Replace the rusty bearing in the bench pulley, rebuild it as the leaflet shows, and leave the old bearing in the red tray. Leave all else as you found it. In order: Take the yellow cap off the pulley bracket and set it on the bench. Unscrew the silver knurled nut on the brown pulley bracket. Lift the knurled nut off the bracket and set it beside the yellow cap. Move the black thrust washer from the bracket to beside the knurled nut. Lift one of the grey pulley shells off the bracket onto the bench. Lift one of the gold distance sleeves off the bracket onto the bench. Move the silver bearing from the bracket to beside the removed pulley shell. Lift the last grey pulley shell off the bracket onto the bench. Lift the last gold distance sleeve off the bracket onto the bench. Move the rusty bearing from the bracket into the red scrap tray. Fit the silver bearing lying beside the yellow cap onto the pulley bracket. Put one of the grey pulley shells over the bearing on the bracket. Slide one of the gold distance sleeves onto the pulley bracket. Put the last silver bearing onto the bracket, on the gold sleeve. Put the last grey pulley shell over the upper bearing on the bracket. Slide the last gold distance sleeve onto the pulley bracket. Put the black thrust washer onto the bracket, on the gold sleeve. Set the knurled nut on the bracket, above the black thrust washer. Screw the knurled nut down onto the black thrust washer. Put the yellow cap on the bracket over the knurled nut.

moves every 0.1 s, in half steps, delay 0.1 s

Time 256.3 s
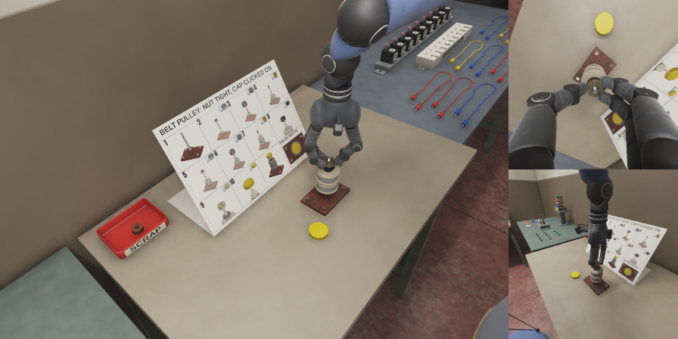C542 R540654418500600500402500520020t500478677i515521678m485520678e638544458

R500498497500452500500t500496500i500503500m500503500
R500498497500420500500t500496500i500503500m500503500e506500500
R499498499501406501500m500503500
R500496500503402500500e506494497
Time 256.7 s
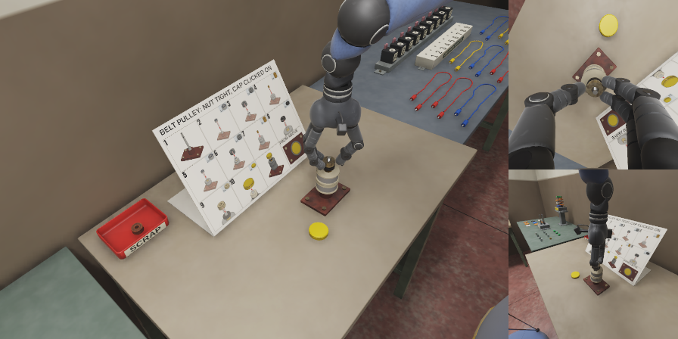C542 R540654418500600499401500487028t500474677i515525678m485524678e638544458

R500498500501402499500
R499496499501402499500t500499500e503494497
R499498499500402500500
R500496497500402500500e504494496
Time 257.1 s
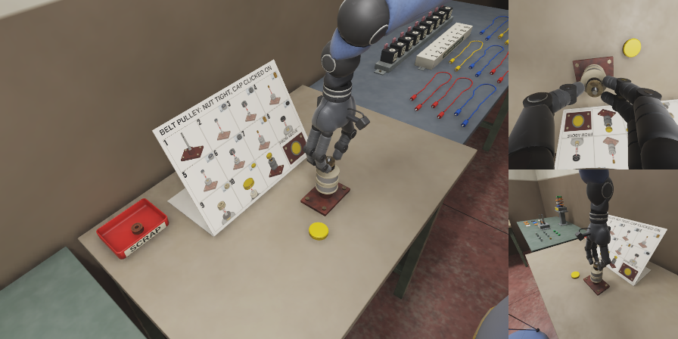C542 R539654418500600500427500431030t500473677i515526679m485526678e638543457

R500498497501400499500
R497496497503400500500e499494496
R497498497501402499500
R497496497500402500500e503494497
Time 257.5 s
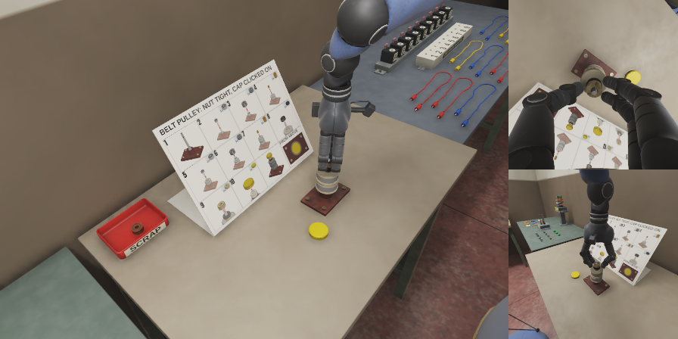C542 R539654418500600500490500400031t500472677i515526679m485526678e638541456

R499498496500402500500
R499498496501400501500e504494496
R499498496503402500500
R500496497501402499500
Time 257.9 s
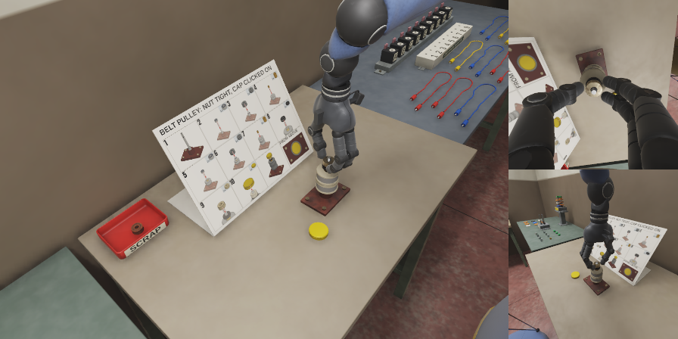C542 R539654418500600499558500419031t500472677i515526679m485526678e638539455

R500496494501402499500e503496497
R500498494500404500500
R500496494500402500500e504492496
R500496497500400500500
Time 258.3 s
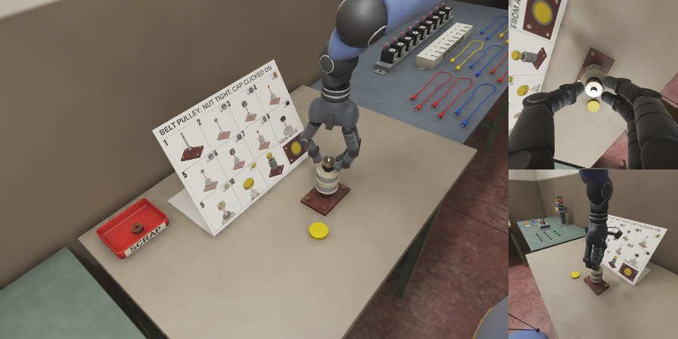C542 R539654418500600500599500485031t500472677i515526679m485526678e637537453

R502496496503400500500e503492494
R502498496503402500500
R500496494500402500500e503494494
R502496496500404500500
